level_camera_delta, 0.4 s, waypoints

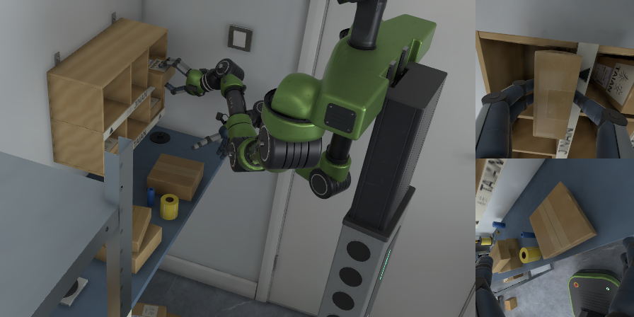R 20 1184 1694, -66 74 -16, 48 57 67, 126, tips 0 -98 130, 12 98 131, -12 99 131. L -144 956 1809, -95 -4 31, -4 100 3, 44, tips 0 29 144, 12 -31 146, -12 -31 146. Base. Camera 1320, 6 57 82, 99 -11 0

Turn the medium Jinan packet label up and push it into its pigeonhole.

R500500500499500500500t500498498i500502499m500500500 L510500497499501497505t500503500i500497500m500497500 B499500500
